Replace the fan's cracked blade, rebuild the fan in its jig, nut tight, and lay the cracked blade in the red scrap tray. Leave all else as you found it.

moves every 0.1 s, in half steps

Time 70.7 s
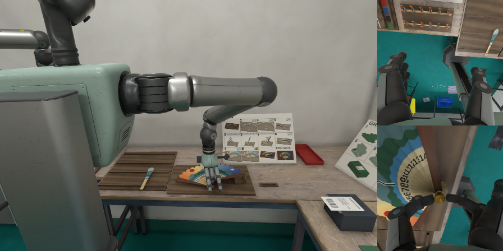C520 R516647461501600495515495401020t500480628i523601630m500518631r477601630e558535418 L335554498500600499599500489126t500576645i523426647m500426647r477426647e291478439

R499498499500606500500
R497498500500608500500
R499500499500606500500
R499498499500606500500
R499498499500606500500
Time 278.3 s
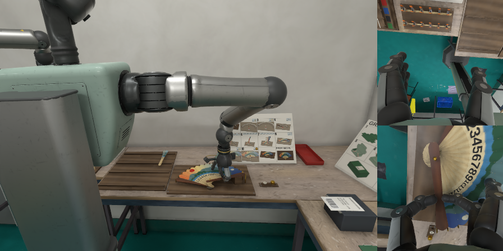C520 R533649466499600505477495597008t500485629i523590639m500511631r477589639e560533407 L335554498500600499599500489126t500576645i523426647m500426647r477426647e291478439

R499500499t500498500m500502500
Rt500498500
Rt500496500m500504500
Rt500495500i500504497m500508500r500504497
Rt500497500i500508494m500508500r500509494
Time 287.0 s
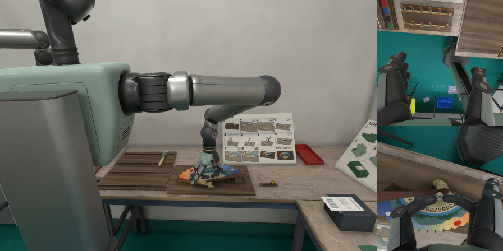C520 R516645462499600500403499476010t500485629i523593638m500512630r477589639e559533415 L335554498500600500599500489126t500576645i523426647m500426647r477426647e291478439

R499508499
R499510499
R500512497
hold
hold
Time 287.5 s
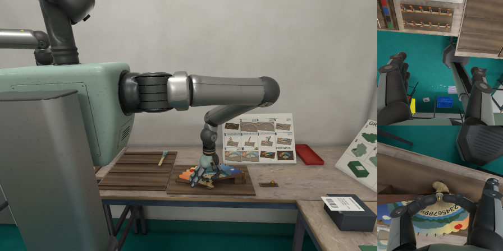C520 R516648462500600500403500477010t500485629i523593638m500512630r477589639e558534416 L335554498500600499599500489126t500576645i523426647m500426647r477426647e291478439

hold
Rt500501499i500501499m500498499
Rt500501500i500501500m500499500
Rt500499500m500501500
R500500500i500501499
Rt500498500m500502500
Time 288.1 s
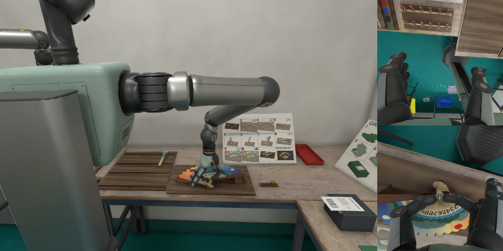C520 R516648462500600500403500476011t500484629i523592637m500513630r477589639e558534416 L335554498500600499599500489126t500576645i523426647m500426647r477426647e291478439

Rt500496500i500505497m500505500r500506496
Rt500494500i500507495m500508500r500510493
Ri500507494r500511492
Ri500505496m500504500r500508494
Ri500504496r500505496
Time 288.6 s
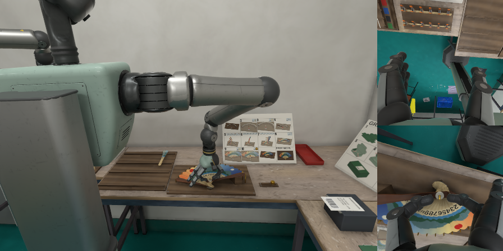C520 R516648462500600500403500476024t500478629i523600631m500520631r477601631e558534416 L335554498500600499599500489126t500576645i523426647m500426647r477426647e291478439

hold
Rr500501499
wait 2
Rr500502498
R500498497r500502498
hold
R500500497
hold
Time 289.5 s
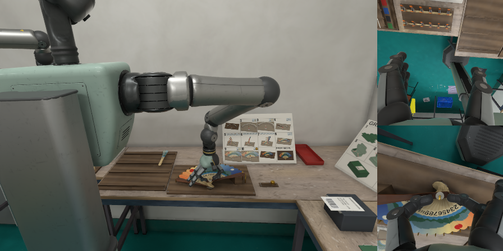C520 R517648462500600500403500476025t500478629i523602629m500520631r477601631e558534416 L335554498500600499599500489126t500576645i523426647m500426647r477426647e291478439

hold
hold
R503478497500498500500
R513458499500494500500
R548458500499478501500
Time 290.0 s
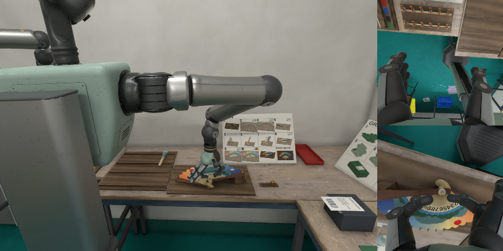C520 R519642462500600500404500472025t500478629i523602629m500520631r477601631e559533413 L335554498500600499599500489126t500576645i523426647m500426647r477426647e291478439

R585470501499460501500
R609484502500452503500
R617494505499448504500
R617498505497446503500
R617498505499444501500
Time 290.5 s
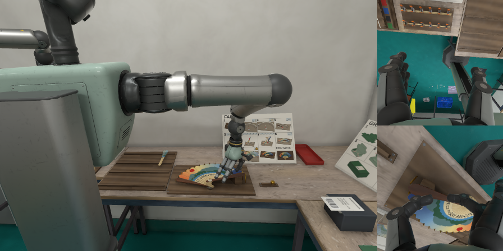C520 R549640463497600498427496432025t500478629i523602629m500520631r477601631e561531402 L336554498500600500599500489126t500576645i523426647m500426647r477426647e291478439

R617498505500444500500
R617498502499444499500
R617498502497444500500e498496533
R619498504497444500500e494498545
R612504508499448499500e491502556
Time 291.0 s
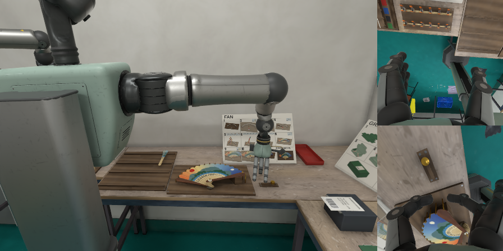C520 R581640465497600494470494405025t500478629i523602629m500520631r477601631e560530407 L336554498500600500599500489126t500576645i523426647m500426647r477426647e291478439

R602518504499452499500
R569538502499466499500
R537556500500482497500
R513558499
R501548499500498497500
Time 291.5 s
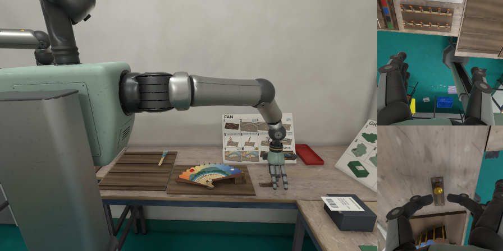C520 R594653465498600493490493401025t500478629i523602629m500520631r477601631e557536421 L336554498500600500599500489126t500576645i523426647m500426647r477426647e291478439

R497526500
hold
R497498497
hold
hold
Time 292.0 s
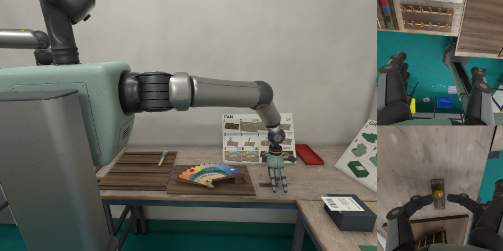C520 R594655465499600493491493401025t500478629i523602629m500520631r477601631e556538423 L336554498500600500599500489126t500576645i523426647m500426647r477426647e291478439

R499496499
hold
R497494500
hold
R499496499
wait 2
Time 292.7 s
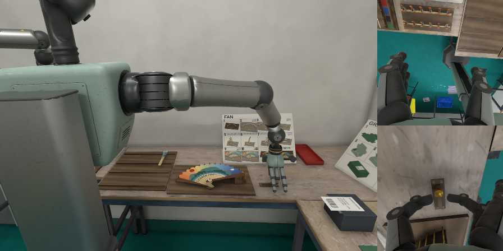C520 R594655465499600493491493401025t500478629i523602629m500520631r477601631e556538423 L336554498500600499599500489126t500576645i523426647m500426647r477426647e291478439

R499508499
R499518499
R499522499
R499518499
R497510497
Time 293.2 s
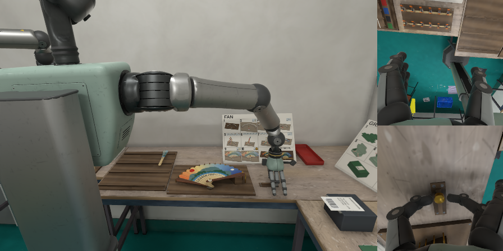C520 R594660465499600493491493401025t500478629i523602629m500520631r477601631e555541425 L336554498500600499599500489126t500576645i523426647m500426647r477426647e291478439

hold
hold
hold
R499496499t500502500m500498500r500502498
Rt500505500m500495500
hold
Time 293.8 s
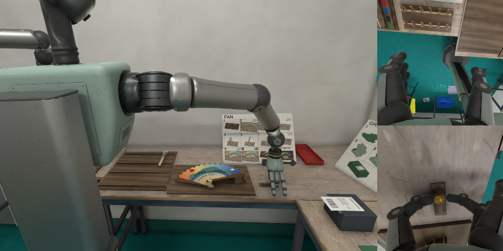C520 R594660465499600493490493401022t500479629i523602629m500519631r477600631e555541425 L336554498500600500599500489126t500576645i523426647m500426647r477426647e291478439

Rt500504500m500495500
Rt500503500m500495500
Rt500499499m500499499
Rt500501498i500497502m500496497r500501499
R499498499t500502497i500494505m500495496r500497503
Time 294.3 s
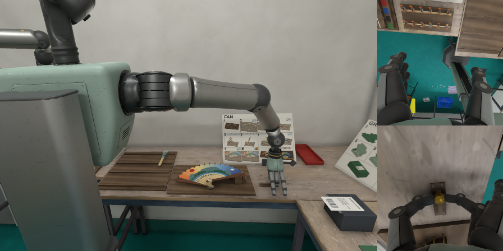C520 R594660465499600493490493401016t500481629i523600630m500515630r477599632e555541425 L336554498500600500599500489126t500576645i523426647m500426647r477426647e291478439

R499494499t500503498i500494505m500495498r500494505
R497476497t500504499i500494505m500495499r500493505
R497454497t500503499i500494505r500493505
R496430499i500493504m500494498
R492418497500498500500t500504499i500493504r500494504
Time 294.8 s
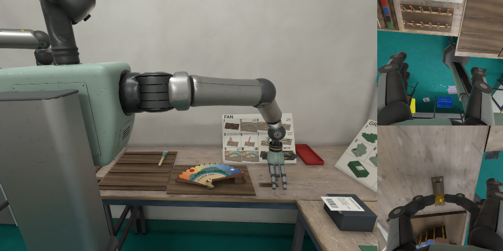C520 R594649465500600493491493401014t500482628i523590638m500514630r477591639e557536420 L336554498500600499599500489126t500576645i523426647m500426647r477426647e291478439

R466426494500486500500i500493504r500494504
R435442494500470500500i500494504
R405466495499454501500
R387488493499444501500i500494503
R377498492501440501500i500493503
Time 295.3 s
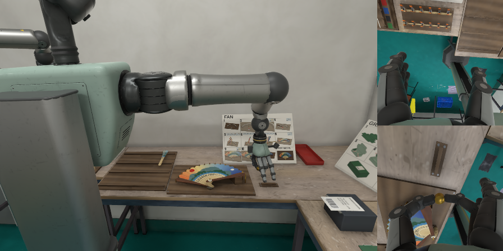C520 R573638464502600494528493404014t500482629i523582643m500514630r477585642e560530406 L336554498500600499599500489126t500576645i523426647m500426647r477426647e291478439

R377498492501440501500
R376500491500440503500
R378500493499440501500
R380498492500440500500e498496524
R380498492501442501500e497494534
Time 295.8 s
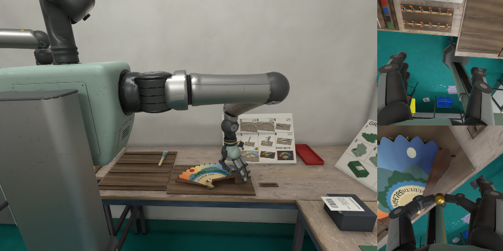C520 R540638462505600496575494435014t500482629i523578645m500514630r477585642e560530405 L336554498500600499599500489126t500576645i523426647m500426647r477426647e291478439

R383498492500442503500e494496545
R391500492500446503500e490502552
R415504494501458501500e491498548
R448510495500474500500e491502540
R475506497499488501500
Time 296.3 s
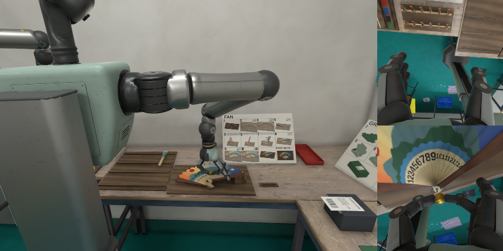C520 R517640461506600498595494468014t500482629i523578645m500514630r477585642e558529417 L335554498500600500599500489126t500576645i523426647m500426647r477426647e291478439

hold
R500498497501500501500
hold
hold
hold
hold
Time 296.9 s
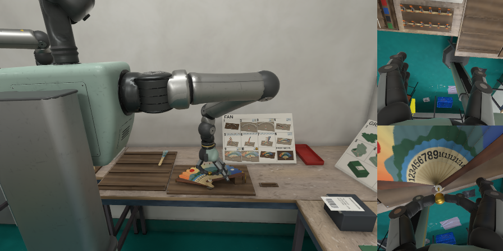C520 R517640461505600499595495468014t500482629i523578645m500514630r477585642e558530417 L335554498500600500599500489126t500576645i523426647m500426647r477426647e291478439

R500502500
hold
hold
R500498497
hold
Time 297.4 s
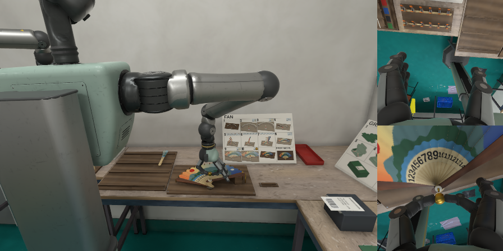C520 R517640461505600498595495468014t500482629i523578645m500514630r477585642e558530417 L335554498500600499599500489126t500576645i523426647m500426647r477426647e291478439

R499500499
R500508500500500497500
R500514500
R500516500500500497500
R499514499
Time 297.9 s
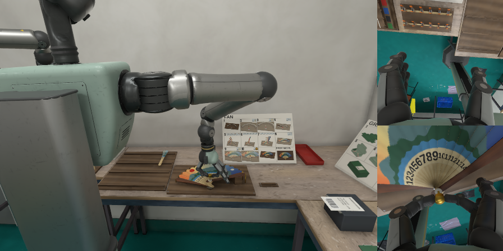C520 R517644462507600498595493468014t500482629i523578645m500514630r477585642e558531420 L335554498500600499599500489126t500576645i523426647m500426647r477426647e291478439

R500508497
hold
hold
hold
hold
R497502500
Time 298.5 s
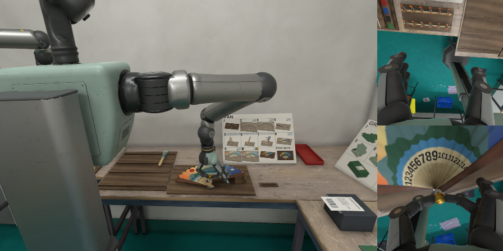C520 R517644461507600498595493468014t500482629i523578645m500514630r477585642e558531420 L335554498500600500599500489126t500576645i523426647m500426647r477426647e291478439

R497506500
R499508499
R499508499e499512501
R500508497
R500506497
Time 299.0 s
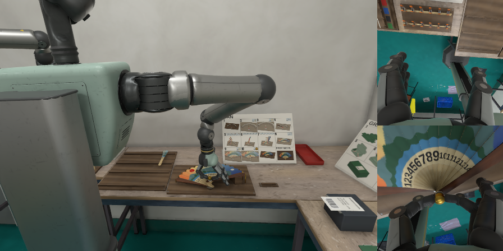C520 R517647462507600498595493468014t500482629i523578645m500514630r477585642e557533421 L335554498500600499599500489126t500576645i523426647m500426647r477426647e291478439

R500506500
R500506497
R500496497
R500496497
hold
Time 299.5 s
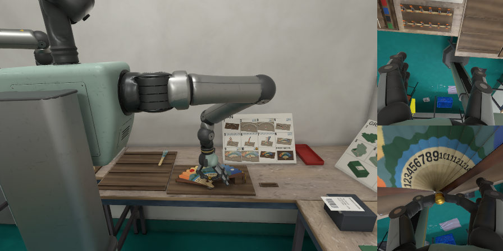C520 R517647462507600498595493468014t500482629i523578645m500514630r477585642e557533421 L335554498500600500599500489126t500576645i523426647m500426647r477426647e291478439

hold
hold
hold
R500498497500522500500
R500498497500550500500t500503499m500493497
R499500496501580501500
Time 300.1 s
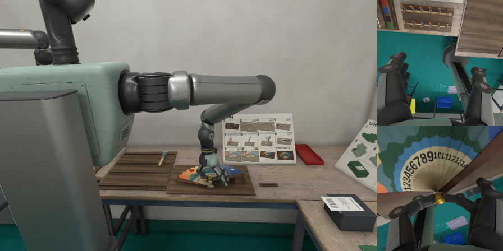C520 R517647462506600497587493452014t500482629i523578645m500514631r477585642e557533421 L335554498500600499599500489126t500576645i523426647m500426647r477426647e291478439

R497500497501604501500
R500500497501614501500
R500500497501616501500e503502492
R500498497501618501500
R499498499500618500500
